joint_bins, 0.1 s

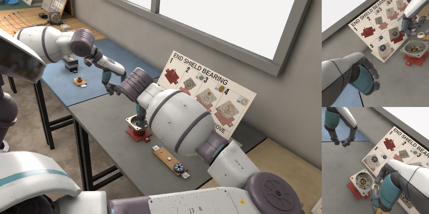R joints 114 35 -74 128 -128 93 -108, 636 25 890, 0 0 -100, 97 24 0, 8, tips 24 37 134, 26 75 135, 8 54 89. L joints 106 71 -63 123 72 -66 26, 683 277 890, 0 1 -100, -90 43 0, 9, tips 22 -44 153, 30 -73 154, 6 -73 154. Torso joints 281. Base. Camera 83 -482 1488, 64 52 -57, 67 -73 9

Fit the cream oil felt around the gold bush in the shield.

129 123 127 125 127 129 130 12 128 128 128 128 128 128 128 128 128 128 128 128 128 128 128 128 19 128 128 128 128 128 128 128 128 128 128 128 128 128
